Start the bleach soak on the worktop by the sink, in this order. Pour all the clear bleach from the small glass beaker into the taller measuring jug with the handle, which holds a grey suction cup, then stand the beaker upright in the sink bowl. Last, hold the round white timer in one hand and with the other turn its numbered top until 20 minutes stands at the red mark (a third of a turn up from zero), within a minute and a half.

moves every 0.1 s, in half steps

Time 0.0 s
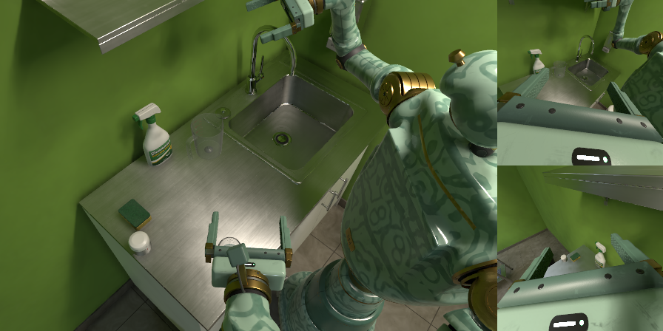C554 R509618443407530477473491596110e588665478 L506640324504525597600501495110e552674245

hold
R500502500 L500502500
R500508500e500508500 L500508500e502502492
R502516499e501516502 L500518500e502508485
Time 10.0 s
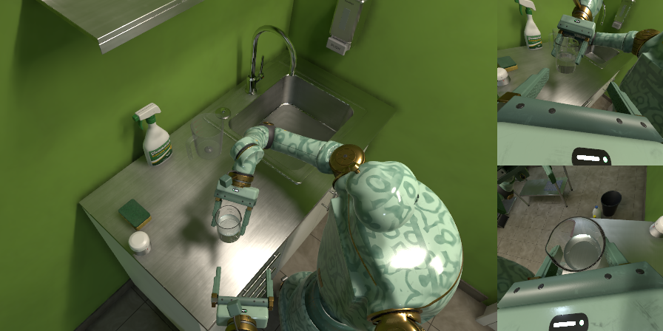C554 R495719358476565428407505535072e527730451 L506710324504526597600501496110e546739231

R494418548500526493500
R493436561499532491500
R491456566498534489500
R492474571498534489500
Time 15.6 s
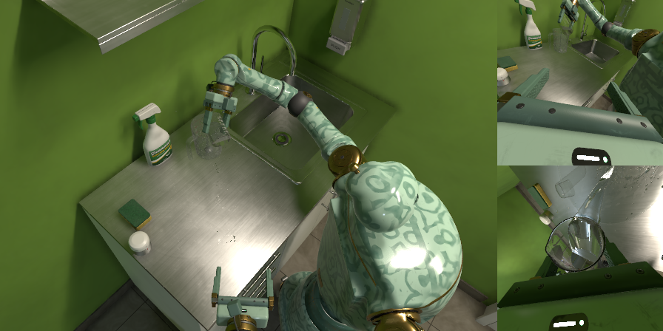C554 R482722446479571432566561543072e557717477 L506710324504526597600501496110e546740231

R497494502486504492500
R497494502486504492500
R498496501485504495500
R499496503485504495500
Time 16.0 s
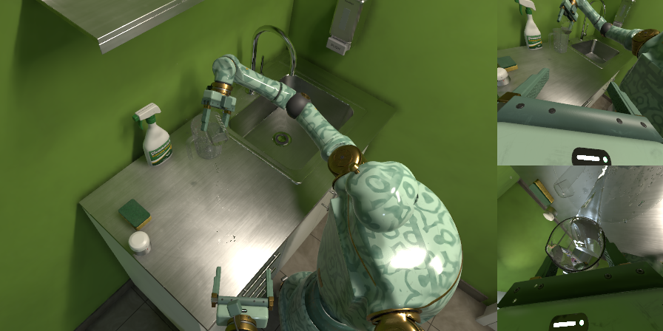C554 R481722446481564425571562535072e556718476 L506710324504526597600501496110e546740231

R498496504487502494500
R498496504487502494500
R497496502485504495500
R497494502484504493500
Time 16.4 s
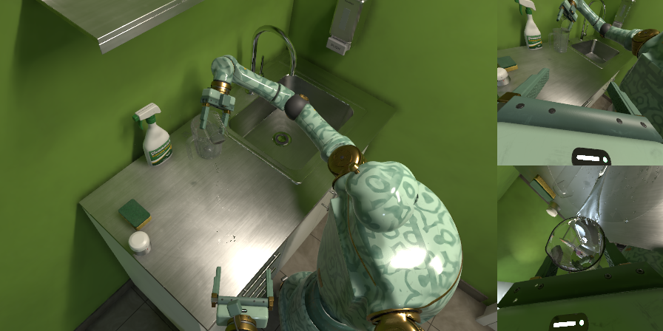C554 R480721447482556419574562526072e555719475 L506710324504526597600501496110e546740231

R498494504484504493500
R498494504484504493500
R496496505484504493500
R496494505481504493500
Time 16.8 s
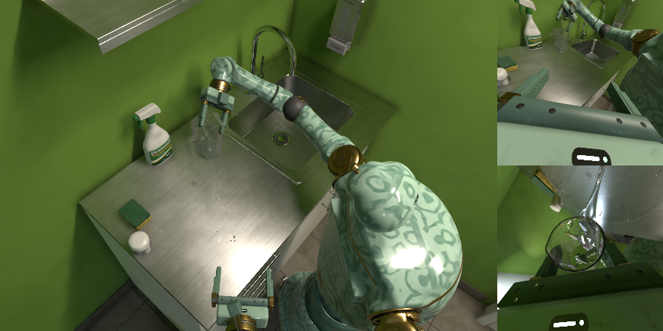C554 R479720448482546413578561516072e553721475 L506710324504526597600501496110e546740231

R496494505480504494500
R497494507481504493500
R497496507485502495500
R498496504488502496500
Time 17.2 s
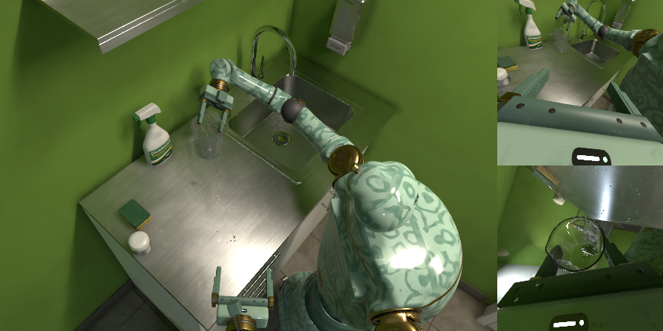C554 R478719449482535408581559506072e552722474 L506710324504526597600501496110e546740231

hold
hold
hold
hold
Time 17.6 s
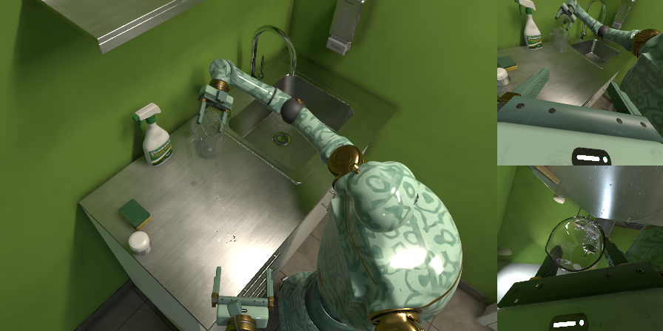C554 R478719449482534408581558505072e552723473 L506710324504526597600501496110e546740231

hold
hold
R503500498507498503500
R506500494513498506500
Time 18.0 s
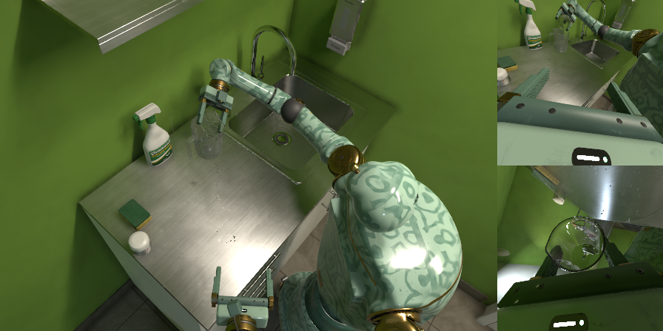C554 R478720449482537409581559508072e552722474 L506710324504526597600501496110e546740231

R506502491521498508500
R508504490527496509500
R508504490531496512500
R508502490533496512500
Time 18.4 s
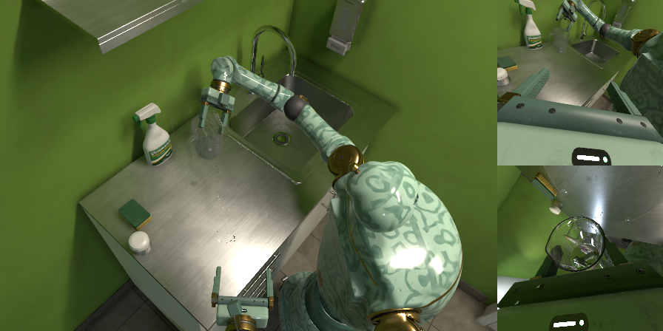C554 R480721447480554418576562523072e554720475 L506710324504526597600501496110e546740231

R509500492534496514500
R507500493534494514500
R507500493533494515500
R507496496533496515500
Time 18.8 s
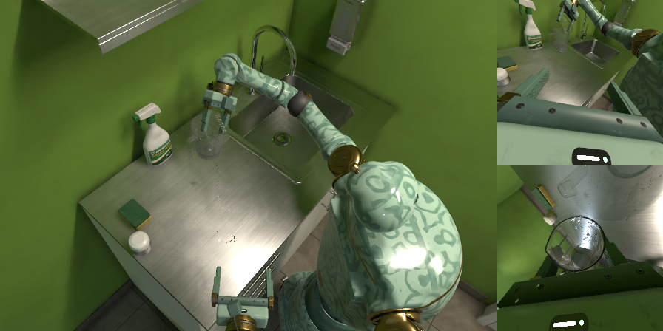C554 R481721445476571434568561542072e557717477 L506710324504526597600501496110e546740231

R508494498533496515500
R506492499533496515500
R505492501533496515500
R509490506533496515500
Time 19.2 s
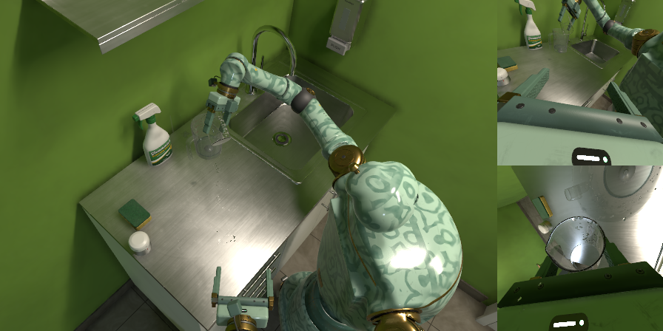C554 R482720445469583453560555558072e559714478 L506710324504526597600501496110e546740231

R514490515533496515500
R519490524533496515500
R524490535533498515500
R530490545534500517500
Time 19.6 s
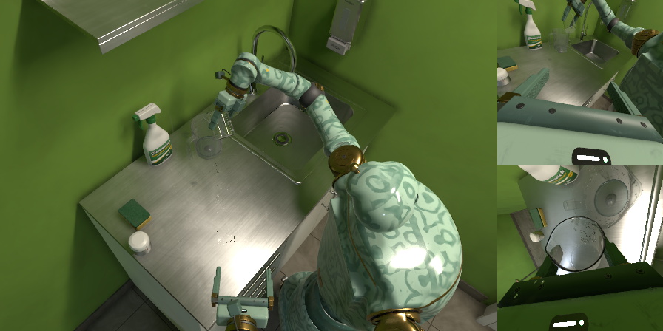C554 R486718452460588474552545572072e566709480 L506710324504526597600501496110e546740231

R535492554533500515500
R540496558531500516500e603428507
R546504568531500516500
R555512574531500516500
